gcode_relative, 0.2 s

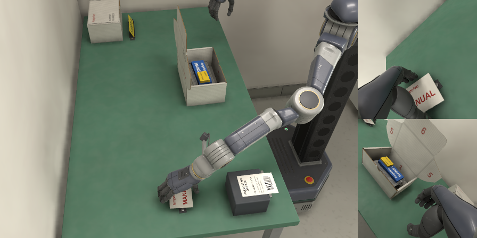R 358 -243 209, -1 0 -100, 94 34 -1, 50, tips 15 14 124, 21 79 126, 4 79 125, -12 80 121, -27 82 109. L 650 513 22, 0 0 -100, -100 6 0, 96, tips 15 9 124, 21 -101 126, 4 -103 126, -13 -104 122, -28 -102 103. Base. Camera 719 1130 1019, -8 -69 -72, -99 13 -1

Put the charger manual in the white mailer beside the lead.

T1 G91 G1 X0.0 Y0.0 Z0.0 A0.0 B0.0 C0.0 S50.2
T2 G91 G1 X0.1 Y-0.3 Z-0.1 A0.0 B0.0 C0.0 S84.7
T2 M100 (thumb) 0.0 -3.5 0.5
T2 M100 (index) 0.0 2.0 0.0
T2 M100 (middle) 0.0 2.1 0.0
T2 M100 (ring) 0.0 2.0 0.0
T2 M100 (little) 0.0 2.1 1.0
